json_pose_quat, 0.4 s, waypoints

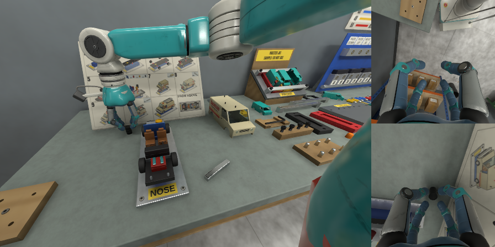R 528 -134 37, 0 0 -100, 47 -89 0, 28, tips 0 -20 123, 22 0 123, 0 21 123, -21 0 123. L 354 279 239, 0 0 -100, -78 -62 0, 44, tips 0 29 123, 29 0 123, 0 -28 123, -29 0 123. Base. Head -41 32. Camera 145 -58 251, 64 -55 -53, -65 -76 0
{"right": {"position": [0.528, -0.134, 0.037], "rotation": [0.002, 0.971, 0.240, -0.002], "gripper": 0.028, "thumb": [0.000, -0.020, 0.123], "index": [0.022, 0.000, 0.123], "middle": [0.000, 0.021, 0.123], "ring": [-0.021, 0.000, 0.123]}, "left": {"position": [0.354, 0.279, 0.239], "rotation": [0.002, -0.901, 0.433, 0.000], "gripper": 0.044, "thumb": [0.000, 0.029, 0.123], "index": [0.029, 0.000, 0.123], "middle": [0.000, -0.028, 0.123], "ring": [-0.029, 0.000, 0.123]}, "base": [0.000, 0.000, 0.000], "head": [-0.707, 0.557]}

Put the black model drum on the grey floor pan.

{"right": {"position": [0.528, -0.134, 0.028], "gripper": 0.013, "thumb": [0.000, -0.012, 0.123], "index": [0.014, 0.000, 0.123], "middle": [0.000, 0.013, 0.123], "ring": [-0.012, 0.000, 0.124]}, "left": {"position": [0.354, 0.279, 0.240], "rotation": [0.002, -0.901, 0.433, -0.001], "middle": [0.000, -0.029, 0.124]}}
